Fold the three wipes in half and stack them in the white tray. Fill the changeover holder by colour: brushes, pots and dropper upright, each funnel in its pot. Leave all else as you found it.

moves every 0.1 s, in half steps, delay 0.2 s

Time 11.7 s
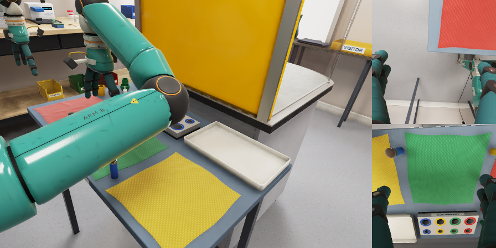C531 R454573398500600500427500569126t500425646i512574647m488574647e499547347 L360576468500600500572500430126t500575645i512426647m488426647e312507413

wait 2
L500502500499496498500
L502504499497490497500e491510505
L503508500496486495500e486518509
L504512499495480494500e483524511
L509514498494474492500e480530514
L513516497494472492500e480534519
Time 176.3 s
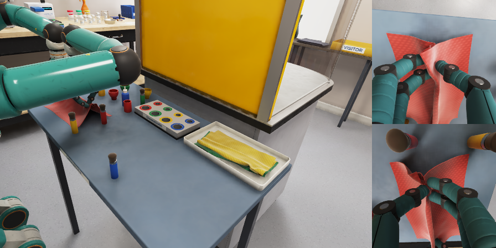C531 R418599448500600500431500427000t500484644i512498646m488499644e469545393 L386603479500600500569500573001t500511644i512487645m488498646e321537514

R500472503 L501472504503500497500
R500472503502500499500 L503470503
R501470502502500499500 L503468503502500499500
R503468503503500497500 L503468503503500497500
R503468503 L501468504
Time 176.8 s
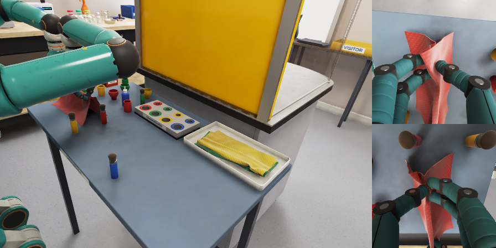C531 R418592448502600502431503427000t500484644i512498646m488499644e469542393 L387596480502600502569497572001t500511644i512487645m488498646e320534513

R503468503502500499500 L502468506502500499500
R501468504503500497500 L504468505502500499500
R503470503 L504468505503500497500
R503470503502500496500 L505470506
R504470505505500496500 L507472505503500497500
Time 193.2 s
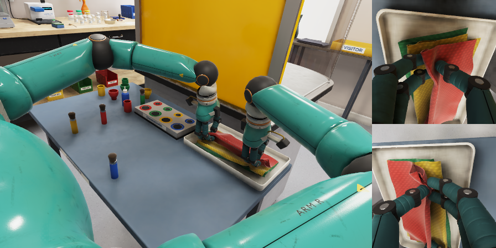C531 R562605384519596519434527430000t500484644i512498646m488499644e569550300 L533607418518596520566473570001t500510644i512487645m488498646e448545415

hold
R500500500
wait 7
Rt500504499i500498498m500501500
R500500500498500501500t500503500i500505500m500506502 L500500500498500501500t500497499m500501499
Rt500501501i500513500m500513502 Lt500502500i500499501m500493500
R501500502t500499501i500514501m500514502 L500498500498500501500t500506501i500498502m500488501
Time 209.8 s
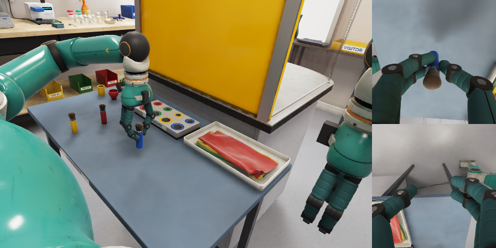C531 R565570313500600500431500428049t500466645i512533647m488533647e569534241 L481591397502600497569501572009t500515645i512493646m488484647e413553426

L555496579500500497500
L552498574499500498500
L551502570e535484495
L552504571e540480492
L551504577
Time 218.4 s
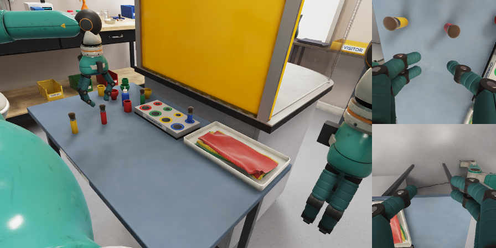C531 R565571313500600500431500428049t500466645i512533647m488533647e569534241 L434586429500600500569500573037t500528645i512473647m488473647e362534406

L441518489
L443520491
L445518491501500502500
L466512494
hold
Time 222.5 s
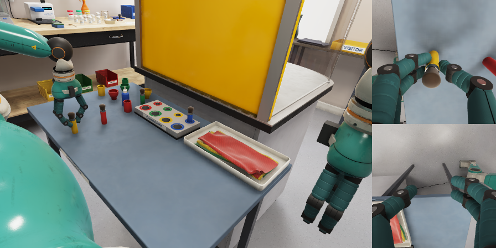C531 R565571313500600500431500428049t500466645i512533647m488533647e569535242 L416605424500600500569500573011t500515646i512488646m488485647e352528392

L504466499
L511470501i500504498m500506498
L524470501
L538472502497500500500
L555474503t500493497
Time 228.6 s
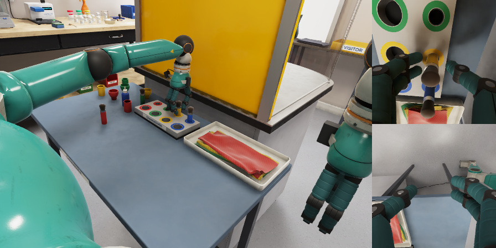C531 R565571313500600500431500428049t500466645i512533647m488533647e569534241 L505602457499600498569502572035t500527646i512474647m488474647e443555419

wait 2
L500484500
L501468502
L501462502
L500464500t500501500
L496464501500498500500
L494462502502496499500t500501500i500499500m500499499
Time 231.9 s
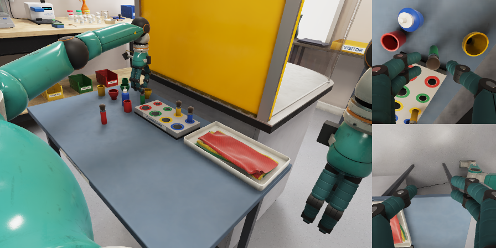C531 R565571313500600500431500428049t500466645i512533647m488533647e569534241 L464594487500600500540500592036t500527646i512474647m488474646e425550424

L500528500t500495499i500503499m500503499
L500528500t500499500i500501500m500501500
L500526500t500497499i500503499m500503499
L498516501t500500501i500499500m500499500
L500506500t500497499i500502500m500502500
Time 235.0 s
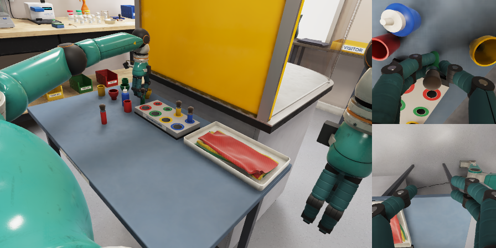C531 R565571313500600500431500428049t500466645i512533647m488533647e569534241 L464602487500600500540500592009t500515645i512494645m488484647e423553425

L503472497
L507468496
L512472493
L518480487
L533490480497506497500
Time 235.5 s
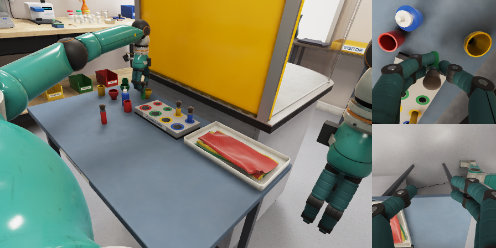C531 R565571313500600500431500428049t500466645i512533647m488533647e569534241 L465594486500600500540500592009t500515645i512494645m488484647e425549424

L548496470496512495500
L565500459498516494500
L575502453496516493500
L572504455495514494500
L563502460496514495500
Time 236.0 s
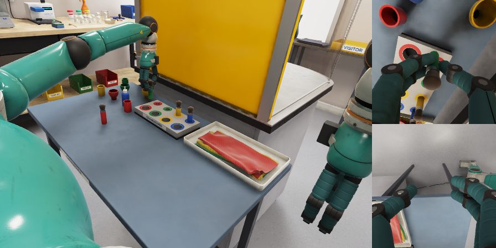C531 R565571313500600500431500428049t500466645i512533647m488533647e569534242 L478592478503600499548500588009t500515645i512494645m488484647e429550424

L548504470497510497500
L533510480
L523514486
L515516490i500501501m500506498
L508512494
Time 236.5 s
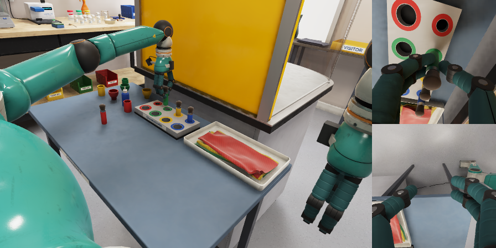C531 R565571313500600500431500428049t500466645i512533647m488533647e569534242 L491593470506600496556500583009t500515645i512494645m488484647e434551422

hold
L500500500
hold
hold
L500500500500500503500
hold
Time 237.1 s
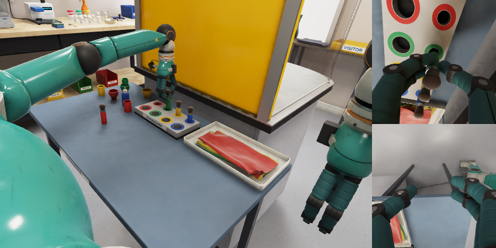C531 R565571313500600500431500428049t500466645i512533647m488533647e569534241 L493596468506600496555500583009t500515645i512494647m488484647e435552422

L500500500499500506500
L498502501499500506500
L501504502501500504500
L500504500500500503500
L500504500
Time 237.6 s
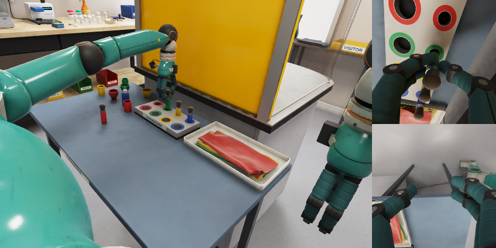C531 R565571313500600500431500428049t500466645i512533647m488533647e569534241 L493596468502600495555503583009t500515645i512494647m488484647e438551421

L498506501
L500508500
L500510500
L500512500
L500514500
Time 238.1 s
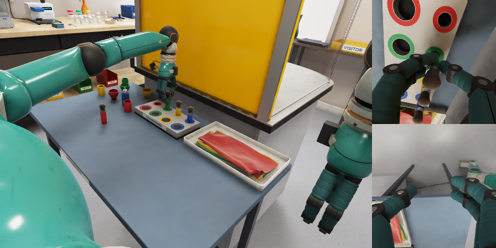C531 R565571313500600500431500428049t500466645i512533647m488533647e569534241 L493598468501600495555503583009t500515645i512494647m488484647e438552421

L500516500
L500516500
L500510500
hold
hold
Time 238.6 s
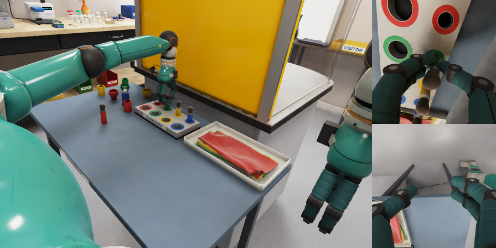C531 R565571313500600500431500428049t500466645i512533647m488533647e569534241 L493602468501600495555503583009t500515645i512494647m488484647e438554421

Lt500497499i500501499m500505498
Lt500499500m500502500
Lt500501500i500499500m500499500
Lt500502500i500497501m500498500
Lt500503500i500496501m500496500
Lt500504500i500495500m500496500
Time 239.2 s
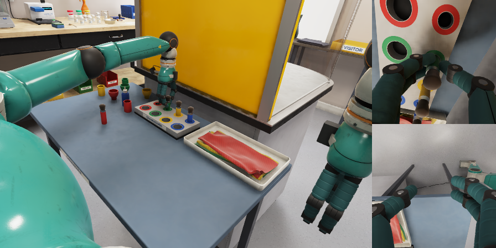C531 R565571313500600500431500428049t500466645i512533647m488533647e569534241 L493602468501600495555503583010t500516645i512494646m488484647e438554421

Lt500511500i500481500m500490500
Lt500508501i500483500m500493500
hold
Lt500502500
hold
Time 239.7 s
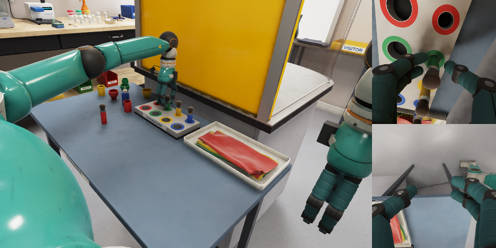C531 R565571313500600500431500428049t500466645i512533647m488533647e569534241 L493602468501600495555503583031t500525645i512479647m488475647e438554421

hold
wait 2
L500484500
L500468500
L500462500
L500464500
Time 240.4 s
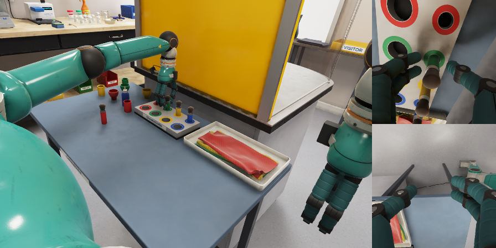C531 R565571313500600500431500428049t500466645i512533647m488533647e569534241 L493600468501600495555503583036t500527645i512474647m488474647e438552421

L499462498503502500500
L495462497506504501500t500501501i500499500m500499500
L488468495507504502500
L485474492507504502500t500501500
L478486490
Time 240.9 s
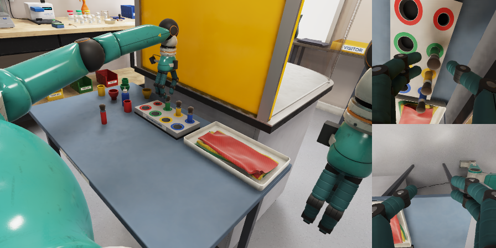C531 R565571313500600500431500428049t500466645i512533647m488533647e569534241 L492590468501600497557502582037t500527645i512474647m488473647e437548421

L470494486500502500500
L458498481500504500500
L447498477
L437498472497502500500
L430498470497502500500
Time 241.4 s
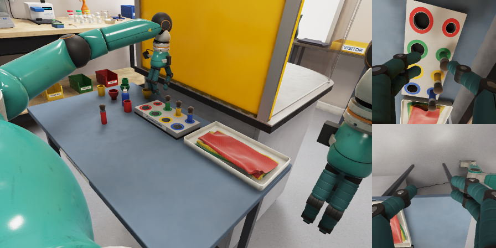C531 R565571313500600500431500428049t500466645i512533647m488533647e569534241 L483587464500600501559499580038t500528645i512473647m488473647e420548425

L425498466
L424498465500502500500
L424498465
L425498466497502500500
L426498468497504500500
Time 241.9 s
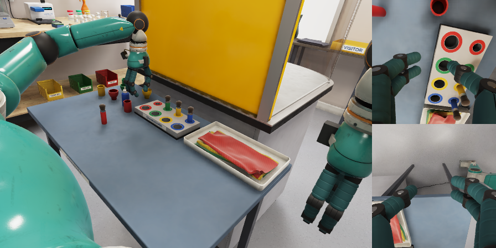C531 R565571313500600500431500428049t500466645i512533647m488533647e569534241 L465587456500600501561499580038t500528645i512473647m488473647e400547425

L432500471
L437506472498502501500
L443514475
L444522477
L450524477
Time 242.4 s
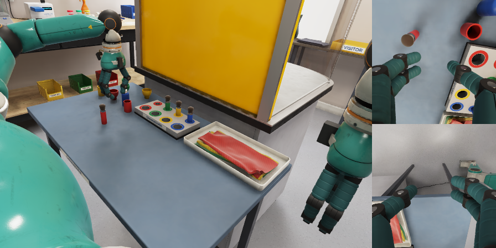C531 R565571313500600500431500428049t500466645i512533647m488533647e569534241 L444588447500600501562499578038t500528645i512473647m488473647e375542417

L470516486
hold
L500500500
hold
L498500501t500499500i500501500m500501500
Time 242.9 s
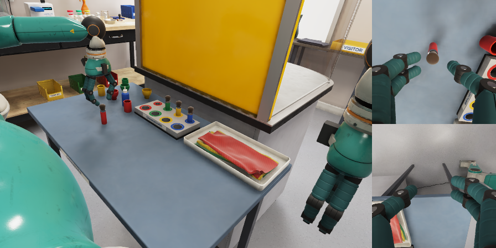C531 R565571313500600500431500428049t500466645i512533647m488533647e569534241 L436592443500600500562500578038t500528645i512473647m488473647e369539412

L498508501
L497516503
L497518503
L497520500i500501500m500501500
L497522500t500496499i500503499m500504499
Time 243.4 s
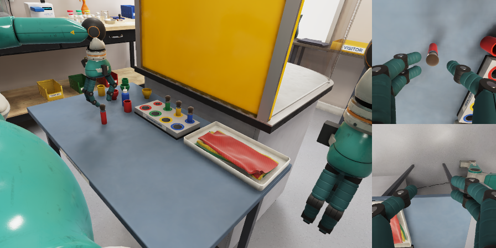C531 R565571313500600500431500428049t500466645i512533647m488533647e569534241 L435594443500600500562500578037t500528645i512474647m488474647e368539412

L498524501t500497500i500503500m500503500
L500526500i500503499m500503499
L502528499t500498500i500502500m500502500
L500528500m500502500
L500528500t500495498i500504499m500504499
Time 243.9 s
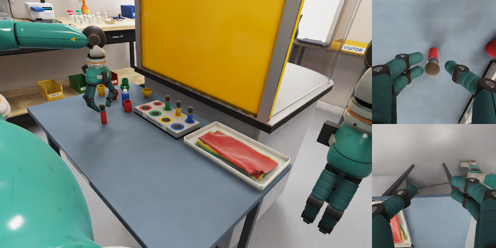C531 R565571313500600500431500428049t500466645i512533647m488533647e569534241 L435599443500600500562500578031t500525645i512477646m488477647e368540412

L500518500t500499500i500501500m500501500
Lt500496499i500503499m500503499
Lt500502502i500499501m500499501
Lt500502501
Lt500498501i500502501m500502501
Lt500495500i500505500m500505500
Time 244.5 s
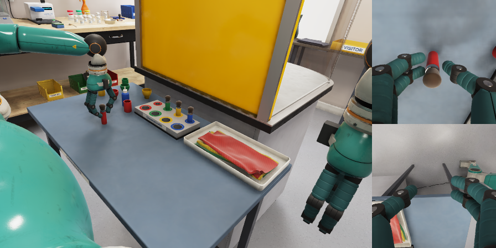C531 R565571313500600500431500428049t500466645i512533647m488533647e569534241 L435605443500600500562500578026t500522645i512479646m488479647e368541412

Li500505500m500506500
Lt500495500i500505500m500506500
Lt500495500i500505500m500505500
Lt500495500i500505500m500503500
Lt500501500i500505500m500501499
Li500505500
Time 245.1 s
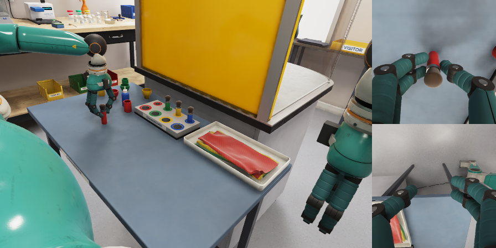C531 R565571313500600500431500428049t500466645i512533647m488533647e569534241 L435605443500600500562500578014t500516646i512486647m488485647e368541412

Li500505500
Li500506500
Lt500497499i500501499
Lt500494498i500503498m500503499
Lt500495498i500502498
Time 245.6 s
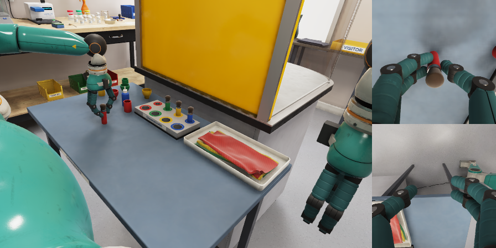C531 R565571313500600500431500428049t500466645i512533647m488533647e569534241 L435605443500600500562500578013t500518646i512491647m488485647e368541412

Lt500495499m500504499
Lt500495499i500503499
Lm500505499
Lt500495498i500504499m500505498
L500498500
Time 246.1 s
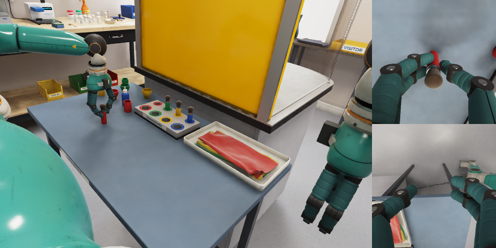C531 R565571313500600500431500428049t500466645i512533647m488533647e569534241 L435605443500600500562500578010t500516646i512492646m488485647e368541412

L500484500
L503470500
L504466502
L507468502
L516470507500500497500
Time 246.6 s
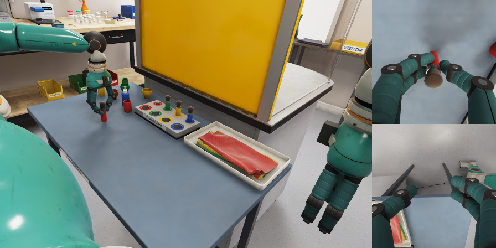C531 R565571313500600500431500428049t500466645i512533647m488533647e569534241 L435601443500600500562500578010t500516646i512492646m488485646e368540412

L530470514
L548472523500500497500e543510527
L560476531499500496500
L562482537
L562490540500500497500
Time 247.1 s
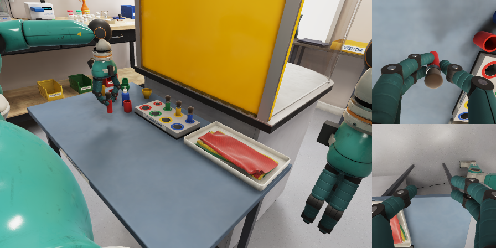C531 R565571313500600500431500428049t500466645i512533647m488533647e569534242 L444592447502600500562498578010t500516645i512492646m488485646e377543417

L560496544t500494498m500505498
L559500549t500495498
L562504555
L564506558t500494497m500506498
L563508557t500493497i500504498m500507498
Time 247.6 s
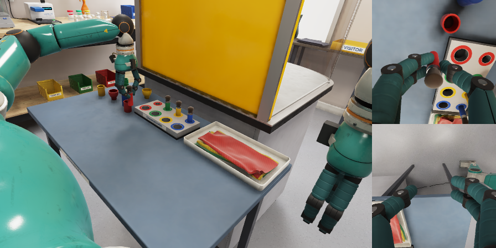C531 R565571313500600500431500428049t500466645i512533647m488533647e569534242 L459590458504600499562498578010t500516645i512492646m488486646e393547424

L559508555
L550508547
L541508539
L530512530
L522514523
